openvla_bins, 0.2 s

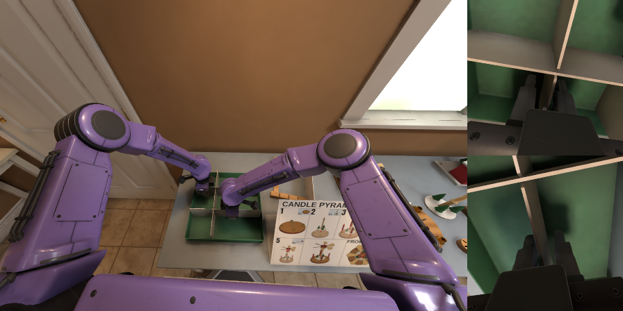R -5 256 691, 0 64 77, 2 -77 64, 26. L -132 175 759, 0 64 77, -3 77 -64, 26. Base. Camera 743, 0 -64 -77

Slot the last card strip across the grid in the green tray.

128 123 122 128 128 128 69 128 124 122 128 128 128 69 128 128 128
